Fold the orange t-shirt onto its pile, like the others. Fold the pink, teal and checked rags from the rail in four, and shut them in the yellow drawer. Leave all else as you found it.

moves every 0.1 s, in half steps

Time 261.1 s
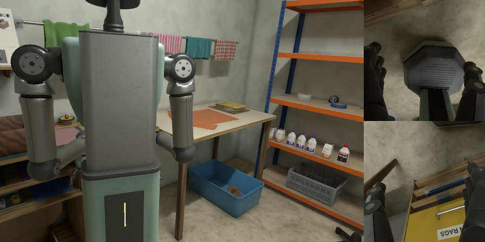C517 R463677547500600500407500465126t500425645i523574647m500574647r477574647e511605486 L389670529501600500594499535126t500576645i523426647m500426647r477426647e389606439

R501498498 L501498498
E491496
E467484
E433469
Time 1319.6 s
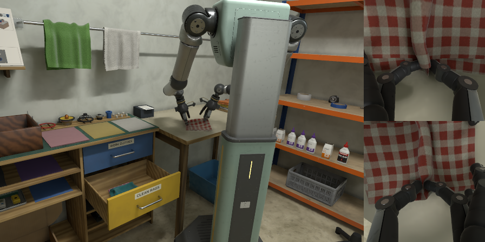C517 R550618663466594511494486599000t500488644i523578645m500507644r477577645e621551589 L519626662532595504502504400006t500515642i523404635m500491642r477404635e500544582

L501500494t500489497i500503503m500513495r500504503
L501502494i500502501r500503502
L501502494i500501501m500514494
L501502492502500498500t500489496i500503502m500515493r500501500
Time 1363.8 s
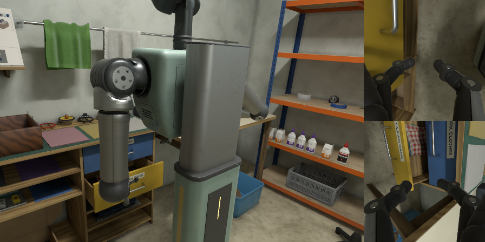C517 R479620564440571535451432554041t500470645i523602629m500528647r477603629e603570547 L435698530494590543562538431030t500524645i523399631m500477647r477397628e454610422

L480502520r500499500
L480502520502500501500r500499499
L480502520r500499500
L480500520502500501500r500498498
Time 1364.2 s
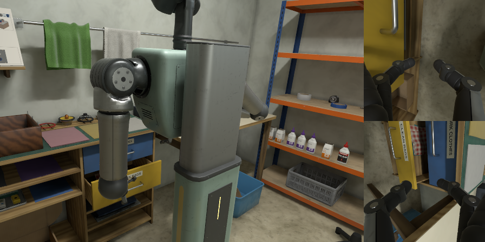C517 R479620564440571535451432555041t500470645i523602629m500528647r477603629e603570547 L431698534493589545561540432030t500524645i523399631m500477647r477397629e452611427

L480500520502500501500
L480502520502500501500r500499499
L479500521
L480500520502500501500
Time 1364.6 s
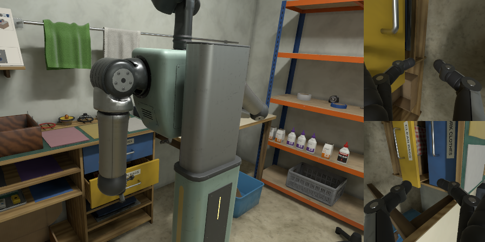C517 R479620564440571535451432555041t500470645i523602629m500528647r477603629e603570547 L427699539491588546561541432030t500524645i523399631m500477647r477397629e450610431

L480500520
L480502520502502501500r500499500
L479502521
L479500521503500500500
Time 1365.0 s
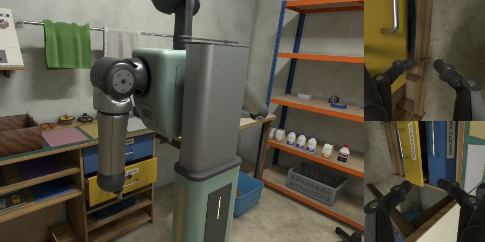C517 R479620564440571535451432555041t500470645i523602629m500528647r477603629e603570547 L423699543490588547560543433030t500524645i523399631m500477647r477397629e448610436

L480500520r500498498
L481502518502500501500r500498499
L481502518
L483500517r500498498
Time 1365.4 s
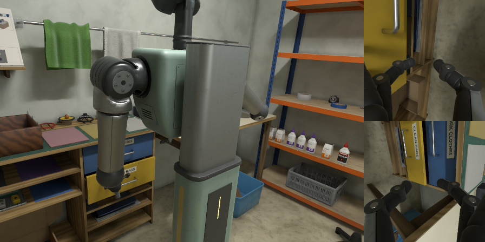C517 R479620564440571535451432555041t500470645i523602629m500528647r477603629e603570547 L419700548489586549560545434030t500524645i523399631m500477647r477398629e446609441

L487500512500500500500r500499499
L489500509
L493500505
hold
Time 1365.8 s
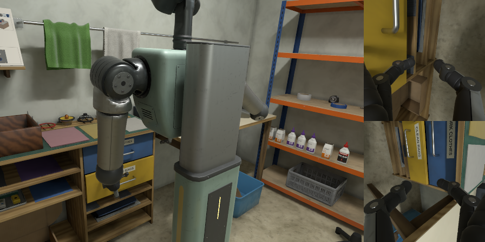C517 R479620564440571535451432555041t500470645i523602629m500528647r477603629e603570547 L417700550488586549559546434030t500524645i523399631m500477647r477397629e444608443

hold
Lr500500501
L501498498
hold
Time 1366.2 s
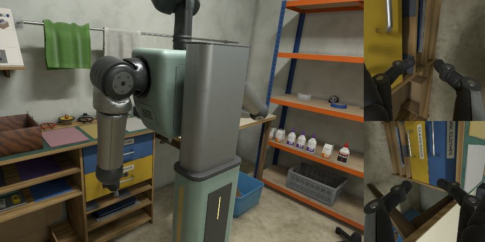C517 R479620564440571535451432555041t500470645i523602629m500528647r477603629e603570547 L417700550489586549560545434030t500524645i523399631m500477647r477396628e444608444

L501498498
L503498497
hold
hold
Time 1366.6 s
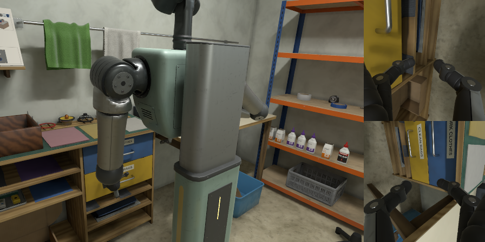C517 R479620564440571535451432555041t500470645i523602629m500528647r477603629e603570547 L417700550489587549560545434030t500524645i523399631m500477647r477398630e444608443

hold
Rt500498500m500502500 L505494491502500501500t500502500m500498500
Rt500499500 L510488482m500499500
Rt500496500m500504500 L515484471503500503500t500504500m500496500
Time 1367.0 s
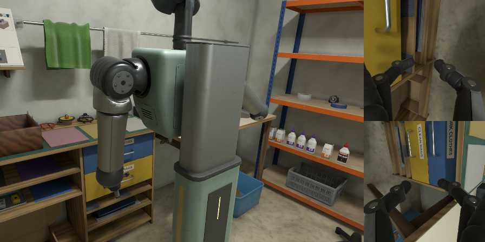C517 R479620564440572535451432555043t500469645i523602629m500529647r477603629e603570547 L418699548488586549559546434032t500525645i523399631m500476647r477398630e445609440

Rt500499500m500501500 L516482466t500501500m500499500e506506450
Rt500496500m500504500 L519480463503500503500t500504500m500496500
Rt500499500m500501500 L517478465503500503500t500501500m500499500
Rt500495500m500504500 L517478468503502503500t500504500m500496500
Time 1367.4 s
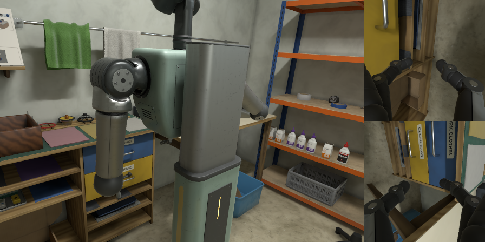C517 R479620564440571535451432555048t500467645i523602629m500532647r477603629e603570547 L422695541487585551558548435038t500528645i523399631m500473647r477398630e448610429

Rt500498500m500501500 L515478468503500503500t500501500m500499500
Rt500495500m500504500 L513478469503500503500t500504500m500496500
Rt500499500m500501500 L512476471503500503500t500501500m500499500
Rt500496500m500504500 L511476475503500503500t500504500m500496500
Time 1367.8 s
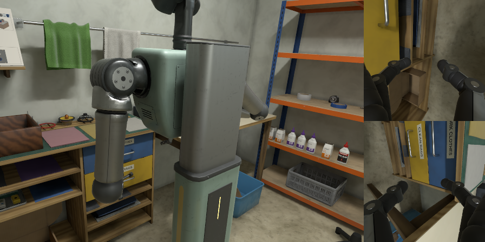C517 R479620564440571535451432555054t500463645i523602629m500535647r477603629e603570547 L425689534485583553557551436043t500531645i523399631m500470647r477398630e450610420

Rt500499500m500501500 L510476477503500503500t500501500m500499500
Rt500495500m500505500 L508474478t500504500m500496500
Rt500499500m500501500 L507472480502500501500t500501500m500499500
Rt500496500m500504500 L506472481503500503500t500505500m500496500
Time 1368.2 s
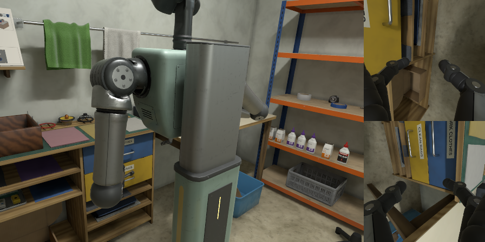C517 R479620564440571535451432555060t500461645i523602629m500538647r477603629e603570547 L427684530484582554556553437048t500533645i523399631m500468647r477398630e451609413

Rt500498500m500501500 L504472483503500503500t500502500m500499500
Rt500495500m500505500 L504472483503500503500t500505500m500496500
Rt500498500m500501500 L503470481t500501500m500499500
Rt500496500m500504500 L503470481502500501500t500504500m500496500
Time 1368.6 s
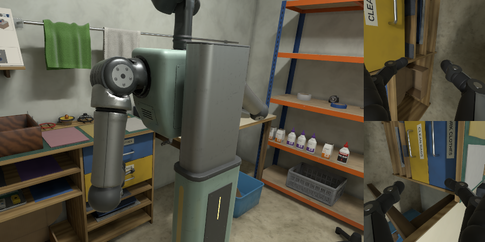C517 R479620564440571535451432555066t500457645i523602629m500541647r477603629e603570547 L428678526482581556556555438054t500536645i523399630m500465647r477398630e451608407

Rt500498500m500502500 L503470484503500503500t500501500m500499500
R501498496t500495500m500505500 L502468483t500505500m500496500
Rt500498500m500502500 L503468481502500501500t500501500m500499500
Rt500496500m500504500 L502468483503500503500t500504500m500496500
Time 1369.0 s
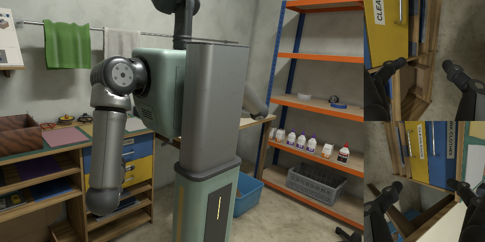C517 R479620563440571535451432554073t500454645i523602629m500544647r477603629e603570547 L428671523481580557555557439059t500539645i523399630m500462647r477398630e452607402

R501498498t500498500m500502500 L500468484t500501500m500499500
Rt500495500m500505500 L499466483502500501500t500505500m500495500
Rt500498500m500501500 L499466483503498503500t500502500m500499500
R500498497t500495500m500504500 L499466483t500505500m500496500
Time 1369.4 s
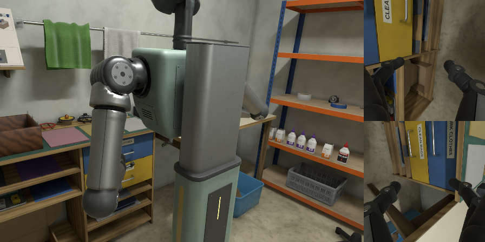C517 R480620564440571535451432555079t500451645i523602629m500548647r477603629e603570547 L428665520480579558554558440065t500542645i523399630m500459647r477398630e451605397

R501496496t500498500m500501500 L497464485502500501500t500502500m500499500
Rt500495500m500505500 L495462485503500503500t500505500m500495500
Rt500499500m500501500 L496462483t500501500m500498500
Rt500496500m500504500 L496462483t500504500m500495500
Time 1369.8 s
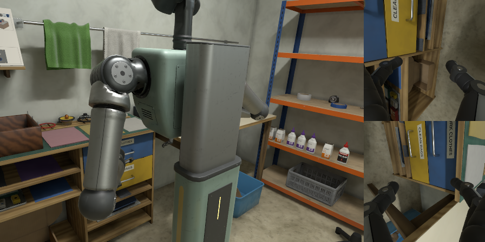C517 R480620563440571535451432555085t500448645i523602629m500551647r477603629e603570547 L427656516478578559553560441072t500545645i523399630m500456647r477398630e451603392

R503498497t500499500m500501500 L495462485502500501500t500502500m500498500
Rt500495500m500504500 L495462488503500503500t500505500m500495500
R501498496t500498500m500501500 L493462486502500504500t500502500m500499500e487492484
Rt500495500m500504500 L493460486502500504500t500505500m500496500e486492485
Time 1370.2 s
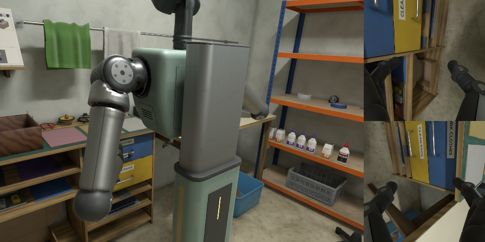C517 R480620563440571535451432554091t500445645i523602629m500553647r477603629e604570547 L426647513477576560552562441078t500549645i523399630m500453647r477398630e449602389

R501496496t500499500m500501500 L492458488t500502500m500498500
Rt500496500m500504500 L492458488502500501500t500505500m500495500
Rt500499500m500501500 L492458488503500503500t500502500m500499500
R503498497t500495499m500505499 L489458488t500504500m500496500
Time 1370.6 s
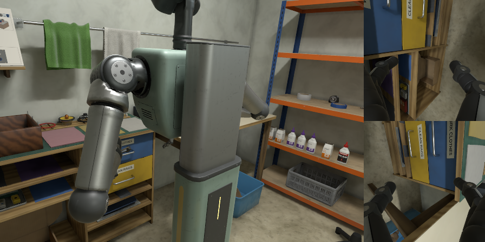C517 R480620563440571535451432555096t500442645i523602629m500556647r477603629e604570547 L424639511476575561551564442085t500552645i523398630m500449647r477398630e448600386

Rt500498499m500502499 L488456490503500503500t500502500m500499500
R501498496t500495500m500505500 L488456490t500505500m500496500
Rt500499500m500501500 L487456491502498501500t500502500m500499500
R501498496t500496500m500503500 L488458492502500501500t500504500m500496500
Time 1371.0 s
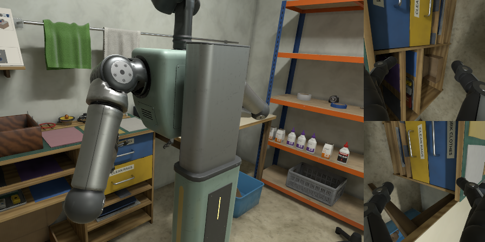C517 R480620562440571535451432554104t500439645i523602629m500560647r477603629e604569546 L421629509474574562551565443091t500555645i523398630m500447647r477398630e446599384

Rt500499500m500501500 L488462492503500503500t500501500m500498500
Rt500496500m500504500 L490470494t500505499m500495499
Rt500493500m500507500 L491476495t500507499m500493499
R501498498t500491500m500509500 L495486496t500510500m500490500
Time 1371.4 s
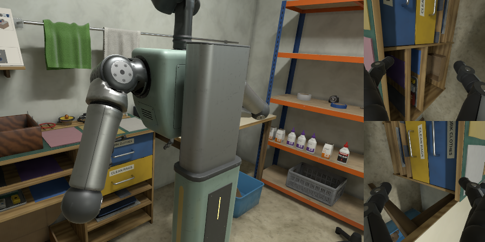C517 R480620562440571535451432555115t500433645i523602629m500566647r477603629e604569546 L419623508473573563550566444102t500560645i523398630m500441647r477398630e444598383

Rt500489500m500510500 Lt500510500m500489500
Lt500512500m500489500
Rt500496500 Lt500511500m500491500
Lm500495500
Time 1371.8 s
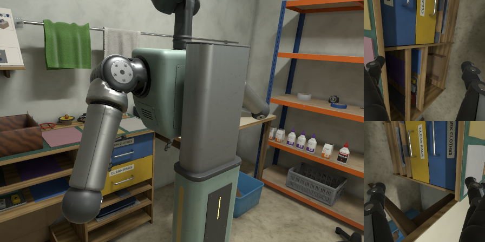C517 R481620562440571535451432555126t500424645i523602629m500574647r477603629e604569546 L419623508474573563550566444126t500572645i523398630m500428647r477398630e444598383

R500498497
Lt500501500
hold
hold
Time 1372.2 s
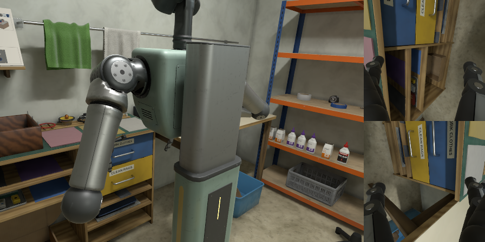C517 R481619562440572535451432555126t500424645i523602629m500574647r477603629e604569546 L419623508474573563550566444126t500576645i523398630m500426647r477398630e444598383

R501498498
hold
hold
hold
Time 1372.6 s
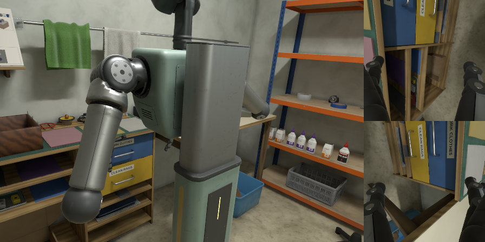C517 R481619562440571535451432555126t500424645i523602629m500574647r477603629e604569546 L419623508474573563550566444126t500576645i523398630m500426647r477398630e444598383

done
